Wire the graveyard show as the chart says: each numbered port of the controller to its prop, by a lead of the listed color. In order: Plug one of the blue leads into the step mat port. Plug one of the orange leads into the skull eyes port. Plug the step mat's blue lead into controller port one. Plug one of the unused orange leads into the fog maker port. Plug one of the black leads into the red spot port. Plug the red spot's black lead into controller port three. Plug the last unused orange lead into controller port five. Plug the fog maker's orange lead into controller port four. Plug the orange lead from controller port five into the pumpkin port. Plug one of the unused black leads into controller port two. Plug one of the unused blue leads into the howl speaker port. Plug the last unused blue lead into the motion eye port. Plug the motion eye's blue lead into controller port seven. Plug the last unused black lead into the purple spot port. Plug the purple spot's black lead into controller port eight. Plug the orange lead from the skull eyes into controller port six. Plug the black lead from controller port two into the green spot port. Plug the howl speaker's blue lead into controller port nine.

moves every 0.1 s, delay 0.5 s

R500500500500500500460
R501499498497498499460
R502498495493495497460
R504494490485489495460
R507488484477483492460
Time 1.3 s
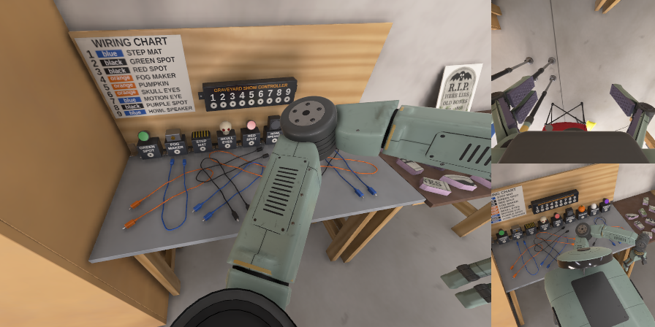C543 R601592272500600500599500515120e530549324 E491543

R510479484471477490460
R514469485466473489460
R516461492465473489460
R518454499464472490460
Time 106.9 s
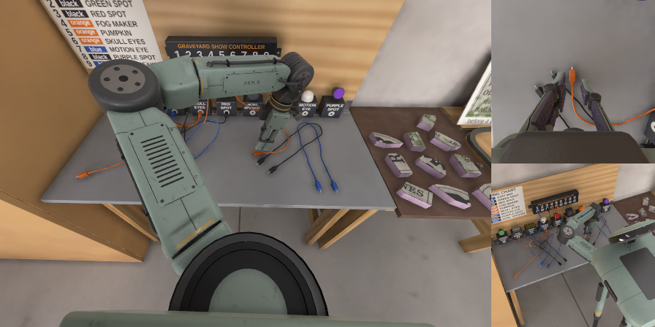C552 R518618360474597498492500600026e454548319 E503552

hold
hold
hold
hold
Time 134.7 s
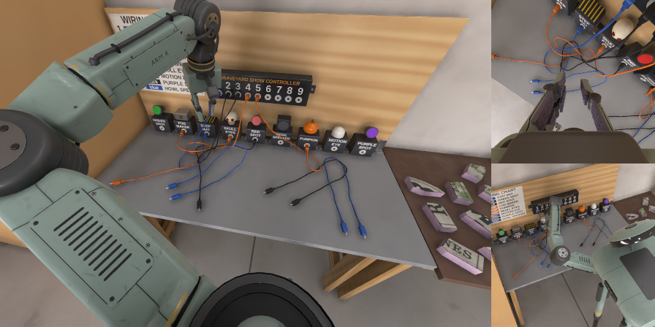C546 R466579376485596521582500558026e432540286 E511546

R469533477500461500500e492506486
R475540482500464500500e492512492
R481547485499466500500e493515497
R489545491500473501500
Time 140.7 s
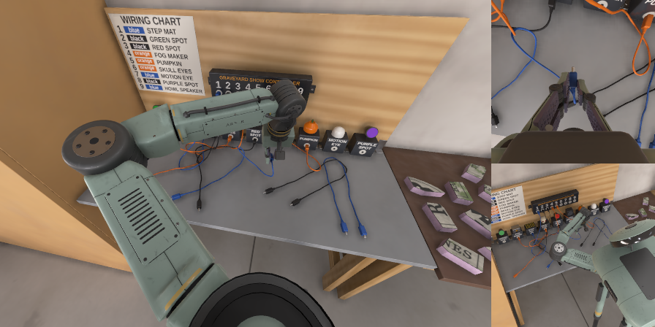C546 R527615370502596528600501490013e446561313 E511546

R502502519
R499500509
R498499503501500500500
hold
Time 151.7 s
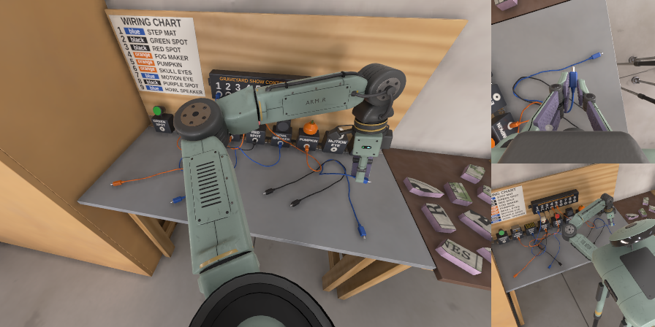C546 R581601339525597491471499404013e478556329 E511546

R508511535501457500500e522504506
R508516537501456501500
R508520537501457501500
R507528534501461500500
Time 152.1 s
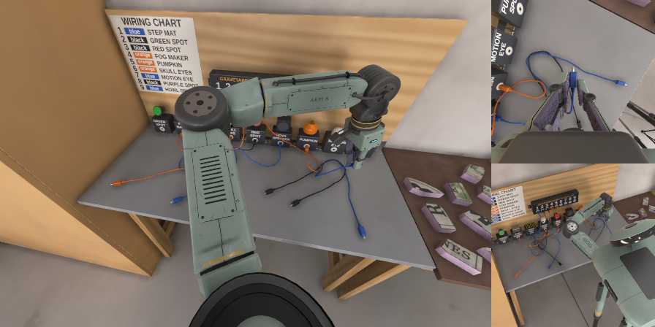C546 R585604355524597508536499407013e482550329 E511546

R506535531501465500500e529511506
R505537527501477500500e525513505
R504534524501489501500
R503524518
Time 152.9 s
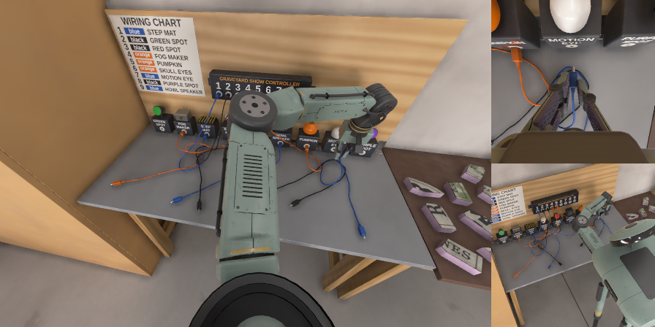C546 R590625383505597524598500481013e504558333 E511546

R500500500
hold
hold
R500501500
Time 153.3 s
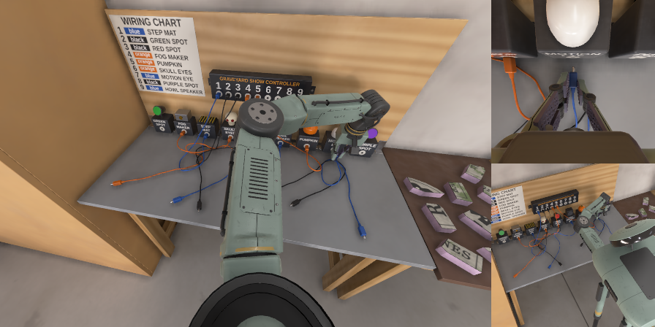C546 R591628386504597525598500481013e506560334 E511546

R501502500
hold
hold
hold
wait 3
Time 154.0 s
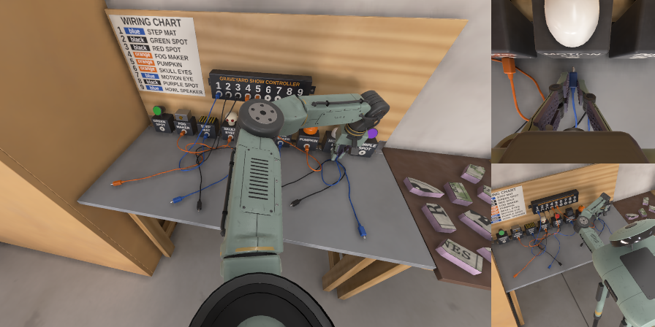C546 R591628386504597525598500481013e506561334 E511546

R500500504499499500500
R500500508498499500500
R500500509
R501500509
R502500508
R502500508
R501500509
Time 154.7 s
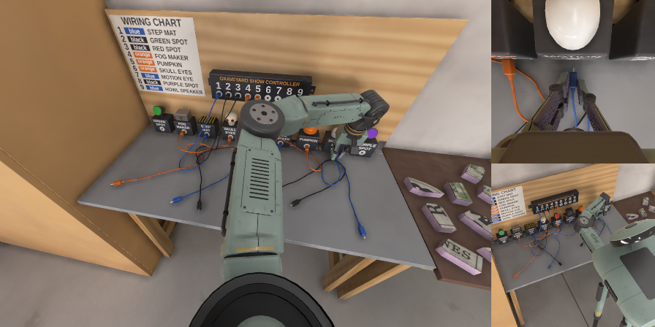C546 R591628388504597523598500482013e508561334 E511546

R501500509
R501501509
R501501509
hold
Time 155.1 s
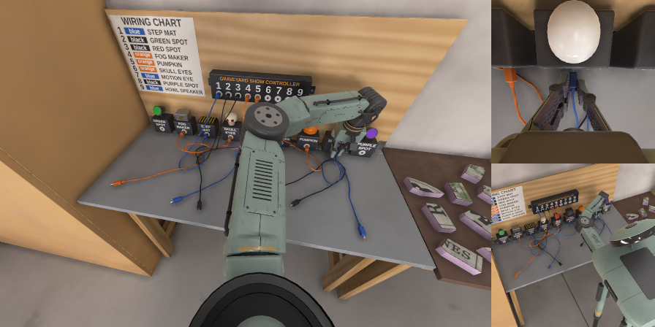C546 R592628391504597522598500482013e510563334 E511546

hold
R500501502
R499501499
R499501498
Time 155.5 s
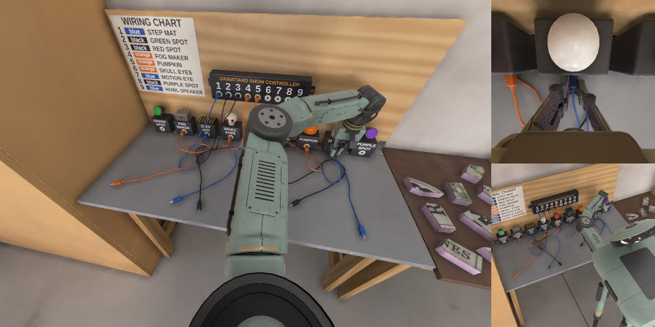C546 R592628393504598522598500482013e512564335 E511546

hold
R499500499
Re500497500
hold
hold
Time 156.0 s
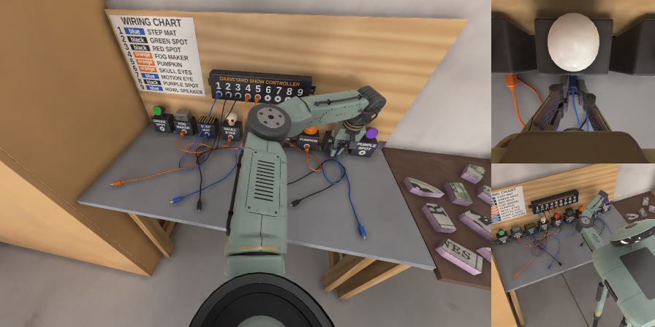C546 R592628392504597523598500482013e510563334 E511546

R500500500500500500500
hold
hold
hold
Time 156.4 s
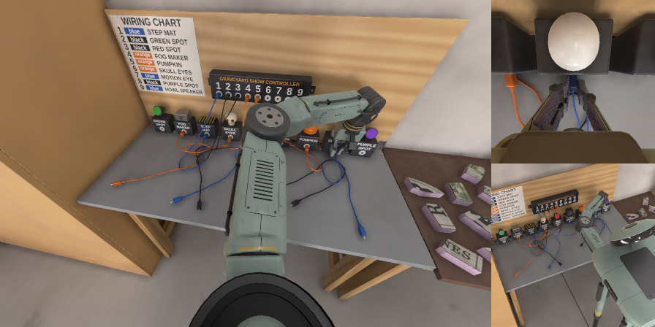C546 R592628392505597524598500482013e510563334 E511546

R500500500500500500513
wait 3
R500499500
R499493497499500500500
R498486493
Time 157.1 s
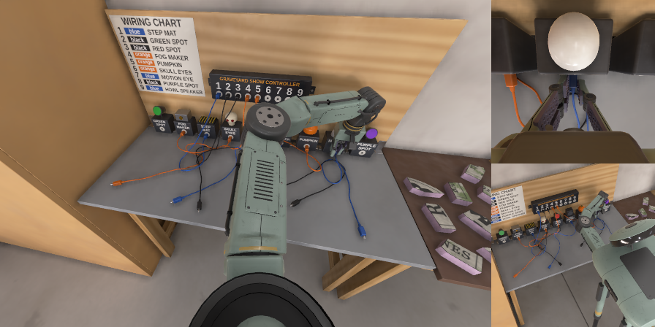C546 R592628392505597524598500482018e510563334 E511546

R497475484500503500500
R496464473500507500500
R497463465500518500500e476476494
R497471461500530500500e473482495
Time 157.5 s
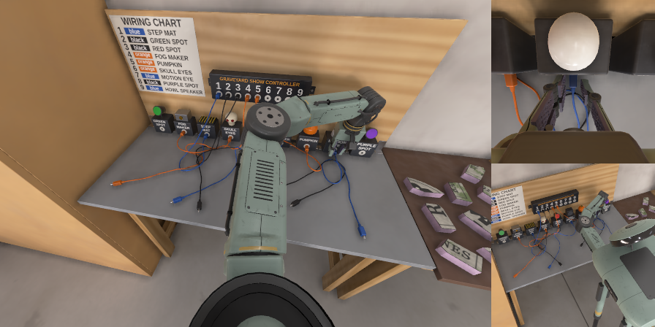C546 R592628392505597523598500482026e510563334 E511546

R498480459499537500500e472492496
R498485459499540500500e474499498
R499489462499541500500e478505499
R499491462499542500500e482508500
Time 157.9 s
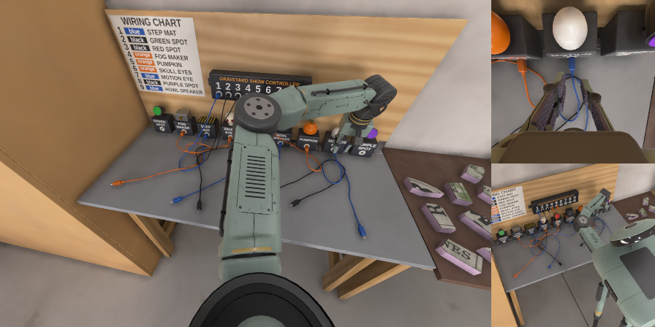C546 R591614381508597523595500468026e502554333 E511546

R499493464499541500500e486510501
R499493464499543500500e490512502
R499493465499543499500e494512502
R499494466499542499500e498513503
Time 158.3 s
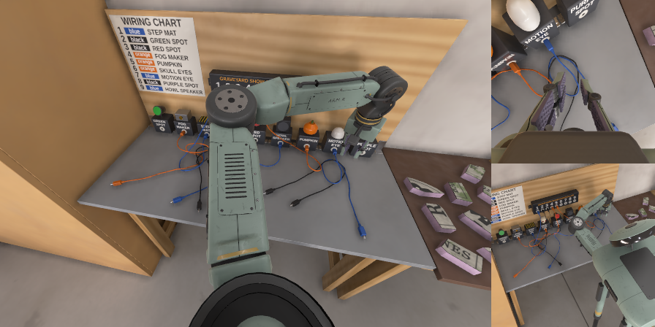C546 R590606364519597515562500421026e491553331 E511546

R499493466499542500500e503512504
R499493465499542500500e507511504
R499495464499542500500e510511504
R498497464499542500500e512510504
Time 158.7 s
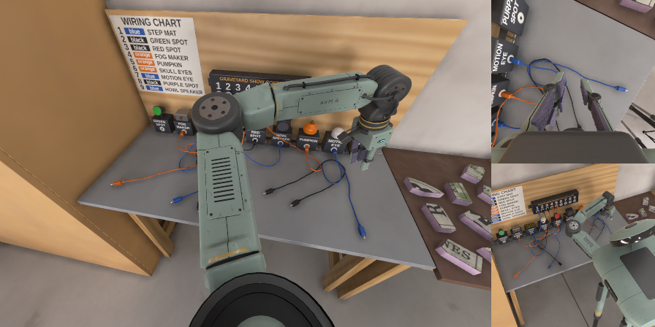C546 R589603348525597501504500400026e486557331 E511546

R498502464499541500500e514512505
R498510463499541500500e516515505
R498522469500539500500e516519505
R499532478500536500500e515522504
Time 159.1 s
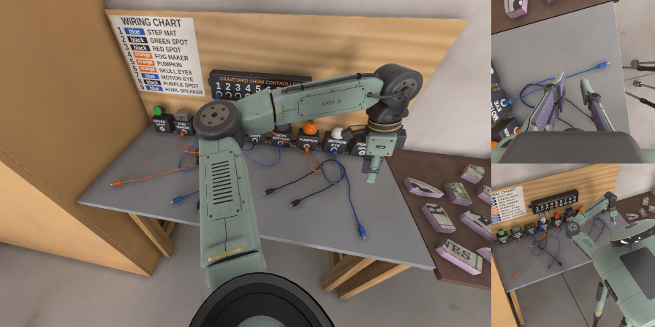C546 R588600333521597485444500417026e488562333 E511546

R499536488499530500500e512524504
R499535494499524500500e510521502
R499526499500514500500
R500517500
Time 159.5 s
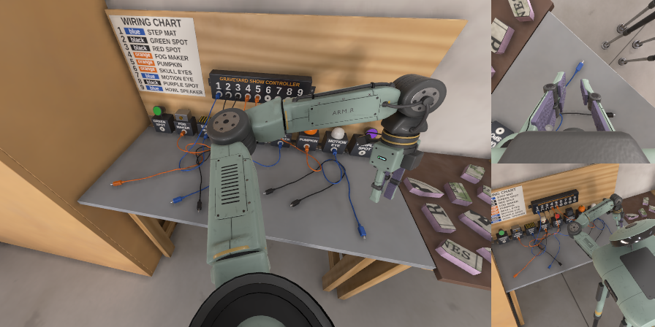C546 R587605318509597476406500465026e494568335 E511546

R500509500
hold
hold
hold
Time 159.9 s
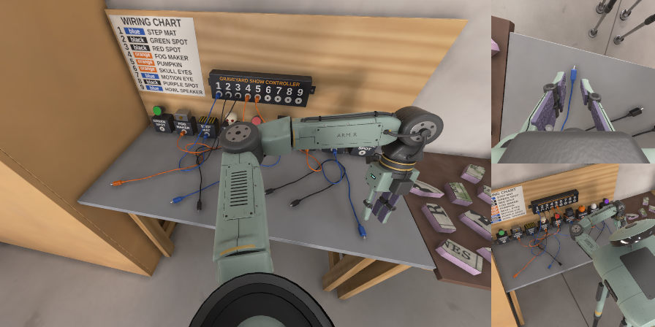C546 R587618314500596473400500500026e498577336 E511546

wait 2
R501509499499504500500
R502518499499507500500
R501521499499505500500
R500521499
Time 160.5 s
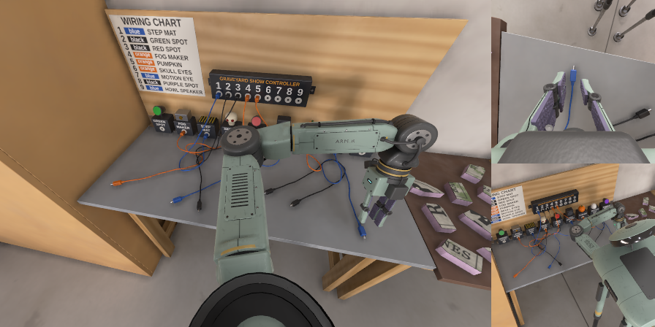C546 R587621314500596473400500500026e498578336 E511546

R500516500e498506499
R500511500
R500507500
hold
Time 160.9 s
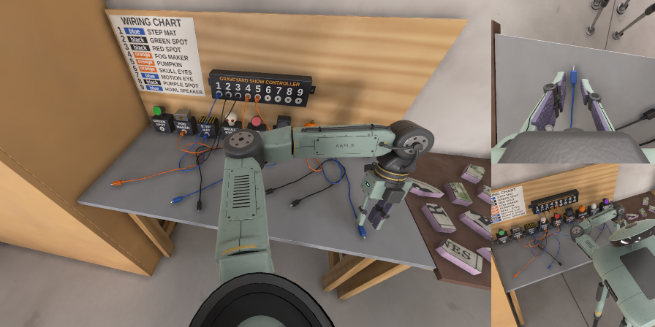C546 R587627314498596472400500507026e499582336 E511546

hold
R500500500500500500474
hold
hold
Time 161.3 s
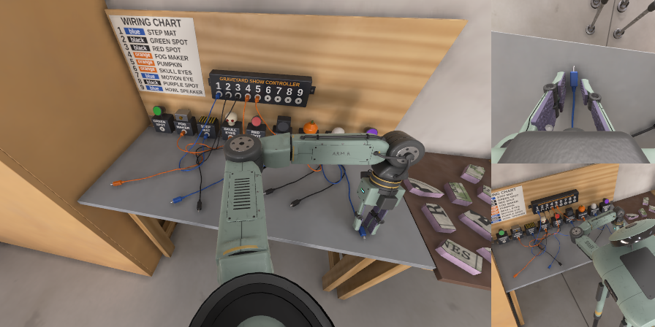C546 R587632314498596472400500507026e499585336 E511546

hold
hold
hold
hold
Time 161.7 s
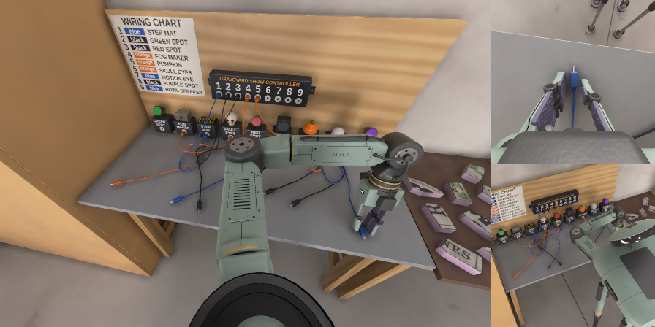C546 R587633314498596472400500507021e499585336 E511546

hold
R500491500
R500480501500499500500
R497466504500491500500e494482500
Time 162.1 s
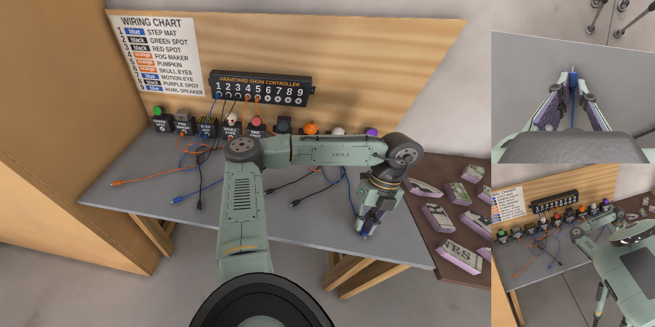C546 R587633314498596472400500507013e499585336 E511546

R493456508500482500500e484474499
R485455516500474500500
R478459524500467500500
R473468530500464500500
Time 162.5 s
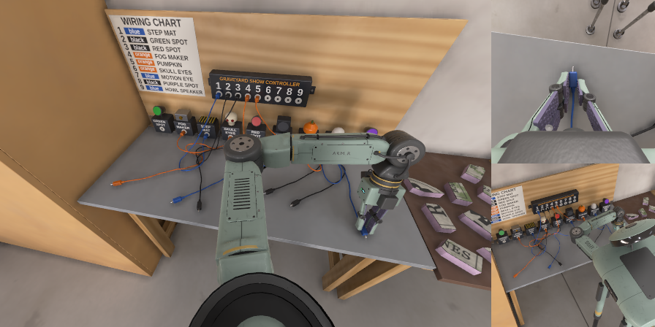C546 R587629314498596472400500506013e499583336 E511546

R471476533500462500500e456484489
R471482532500462500500e459485487
R472484532500461500500e462485485
R472485532500460500500e465486484
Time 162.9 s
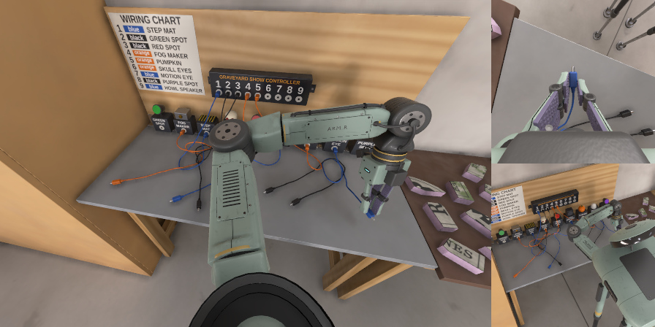C546 R581609321509596474405501470013e488571334 E511546

R472484532500460501500e469484483
R472484531500459501500e471482482
R472485531500459500500e475481482
R472485531501459500500e479480482
